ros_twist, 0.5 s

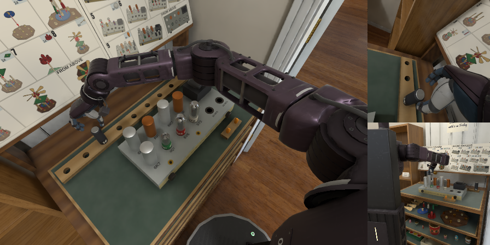R 630 -238 125, 0 0 -100, 89 46 0, 47, tips 12 9 105, 20 69 106, 5 70 105, -9 34 55, -18 33 50. Base. Camera 255 -15 614, 17 -54 -83, -96 -29 -1

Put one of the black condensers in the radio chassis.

twist: {linear: {x: 0.001, y: 0.001, z: -0.061}, angular: {x: 0.00, y: 0.00, z: 0.00}}
gripper: {position: 0.047}
thumb: {thumb_x: 0.000, thumb_y: 0.000, thumb_z: 0.000}
index: {index_x: 0.000, index_y: 0.000, index_z: 0.000}
middle: {middle_x: 0.000, middle_y: 0.000, middle_z: 0.000}
ring: {ring_x: 0.000, ring_y: 0.000, ring_z: 0.000}
little: {little_x: 0.000, little_y: 0.000, little_z: 0.000}
cmd_vel: {linear: {x: 0.000, y: 0.000}, angular: {z: 0.000}}
